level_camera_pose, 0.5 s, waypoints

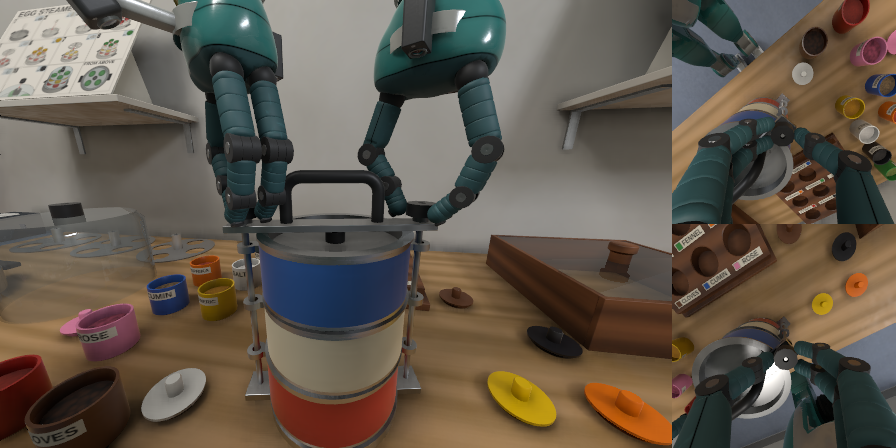R 74 29 196, 1 100 -1, 82 -1 -58, 21, tips 0 -19 145, 12 19 147, -12 18 147. L -81 28 191, -1 100 0, -66 -1 75, 20, tips 0 19 146, 12 -18 147, -12 -18 147. Base. Head 9 14. Camera 229, 0 25 97, 100 0 0
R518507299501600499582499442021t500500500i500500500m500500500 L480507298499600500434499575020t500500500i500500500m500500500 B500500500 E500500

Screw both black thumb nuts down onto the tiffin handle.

R519507299500600499517499401002t500511496i500491498m500491497 L480507298499600500507500600001t500489497i500508498m500508498
